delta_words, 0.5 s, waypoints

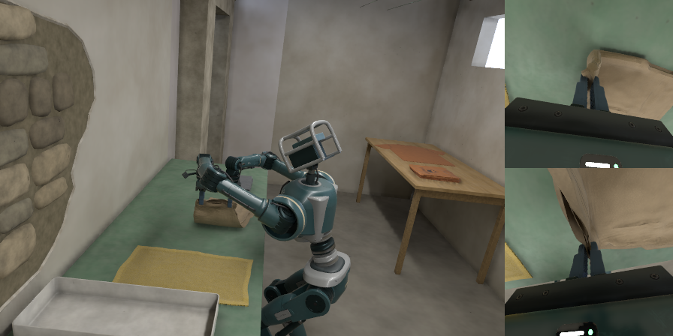R -37 731 1638, 0 100 0, 7 0 100, 7. L -174 730 1639, 0 100 -1, 5 1 100, 7. Base. Camera 866, 3 31 95, 100 -10 0

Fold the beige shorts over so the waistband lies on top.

R right 0 tipaway 0 close 2 L right 0 tipaway 0 open 1 B513472500
